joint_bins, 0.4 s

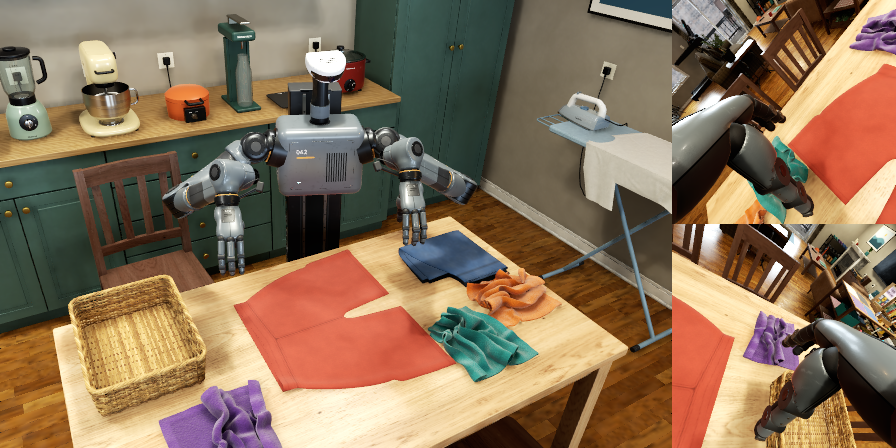R joints 31 59 -8 124 53 -97 40, 561 -281 1057, 0 0 -100, 100 0 0, 96, tips 17 -13 122, 29 106 123, 6 107 125, -18 107 121. L joints 38 59 -15 138 55 -106 58, 496 191 1073, 0 0 -100, -100 0 0, 96, tips 17 13 122, 29 -106 123, 6 -107 125, -18 -107 121. Torso joints 606. Base. Camera 1792 -229 1915, -84 14 -53, 15 99 3

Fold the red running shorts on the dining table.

127 128 129 128 128 128 128 255 128 128 128 128 128 128 128 128 128 128 128 128 129 127 126 128 128 127 129 255 128 128 128 128 128 128 128 128 128 128 128 128 128 147 129 145
